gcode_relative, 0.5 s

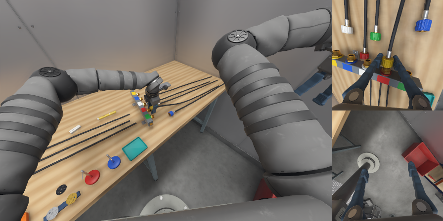R 351 -531 310, 0 0 -100, 0 -100 0, 124. L 626 33 58, 23 10 -97, -88 -39 -25, 29. Camera 100 -8 578, 69 -7 -72, -10 -99 0

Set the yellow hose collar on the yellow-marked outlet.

T2 G91 G1 X19.8 Y-10.2 Z27.4 A0.0 B0.0 C0.0 S0.4
